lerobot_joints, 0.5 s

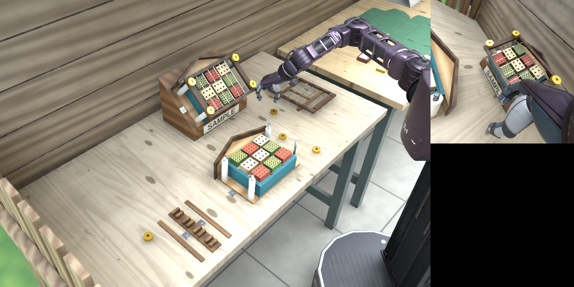R joints 93 73 -98 113 54 -67 68, 501 -328 151, 1 0 -100, 94 -33 1, 44, tips 13 11 104, 20 67 105, 5 67 106, -9 34 55, -18 33 50. Torso joints 661. Base. Camera 718 924 1076, -1 -74 -67, -100 2 0
{"j1.pos": 92.9, "j2.pos": 73.4, "j3.pos": -98.3, "j4.pos": 113.4, "j5.pos": 53.7, "j6.pos": -67.3, "j7.pos": 68.0, "grip.pos": 54, "thumb_x.pos": 12.7, "thumb_y.pos": 10.9, "thumb_z.pos": 104.3, "index_x.pos": 20.0, "index_y.pos": 67.3, "index_z.pos": 105.3, "middle_x.pos": 5.4, "middle_y.pos": 67.4, "middle_z.pos": 105.7, "ring_x.pos": -8.6, "ring_y.pos": 34.2, "ring_z.pos": 54.9, "little_x.pos": -17.7, "little_y.pos": 32.9, "little_z.pos": 50.0, "t1.pos": 661.3, "forward.pos": 0.0, "left.pos": 0.0, "turn_left.pos": 0.0}

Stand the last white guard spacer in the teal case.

{"j1.pos": 90.7, "j2.pos": 87.5, "j3.pos": -95.8, "j4.pos": 107.7, "j5.pos": 55.6, "j6.pos": -64.5, "j7.pos": 61.9, "grip.pos": 55, "thumb_x.pos": 12.8, "thumb_y.pos": 11.0, "thumb_z.pos": 104.4, "index_x.pos": 20.0, "index_y.pos": 68.1, "index_z.pos": 105.3, "middle_x.pos": 5.4, "middle_y.pos": 68.3, "middle_z.pos": 105.6, "ring_x.pos": -8.7, "ring_y.pos": 34.3, "ring_z.pos": 54.7, "little_x.pos": -18.2, "little_y.pos": 32.8, "little_z.pos": 50.1, "t1.pos": 661.3, "forward.pos": -0.1, "left.pos": -0.1, "turn_left.pos": 0.0}
